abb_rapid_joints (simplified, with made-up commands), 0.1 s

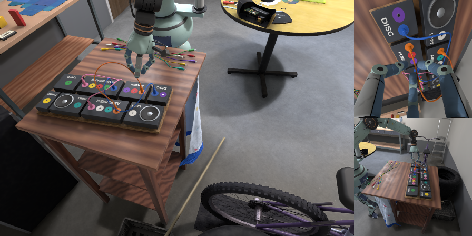R joints -19 35 67 -22 66 69, 602 131 1005, 17 -25 -95, 72 -64 29, 23, tips 0 -20 146, 16 10 146, -17 10 146. Torso joints 245. Base. Camera 1146 456 1478, -60 -21 -77, -27 96 -5
MoveAbsJ [-19.1,34.9,67.3,-21.7,65.8,69.4], v10, fine, tool0;
g_MoveTo 23.0;
Set_thumb [0.0,-19.8,146.5];
Set_index [16.5,10.0,146.3];
Set_middle [-16.8,10.0,146.4];
Set_torso [244.9];
Set_base [0.0,0.0,0.0];

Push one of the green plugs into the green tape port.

MoveAbsJ [-19.1,34.8,67.3,-21.7,65.9,69.5], v10, fine, tool0;
g_MoveTo 23.5;
Set_thumb [0.0,-20.1,146.7];
Set_index [16.9,10.1,146.5];
Set_middle [-16.5,10.3,146.1];
